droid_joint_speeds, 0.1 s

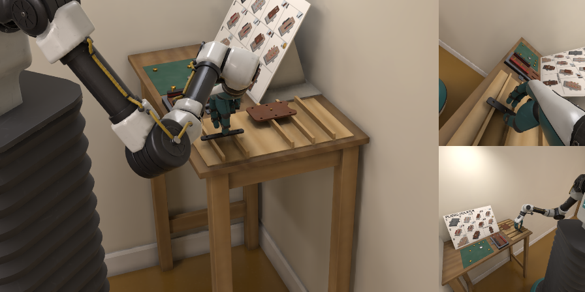R joints 2 34 109 58 -77 -36, 422 -300 44, 0 0 -100, 67 74 0, 21, tips 15 29 124, 24 64 125, 6 65 126, -10 40 66, -21 40 59. Torso joints 438. Base. Camera -885 -1052 851, 75 44 -50, 48 -87 -4

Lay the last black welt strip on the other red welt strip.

[-0.04, -0.04, -0.09, -0.02, 0.07, -0.10, 0.78, 0.000, 0.000, 0.000, 0.000, 0.000, 0.000, 0.000, 0.000, 0.000, 0.000, 0.000, 0.000, 0.000, 0.000, 0.000, 0.000, 0.000, 0.000, 0.00]
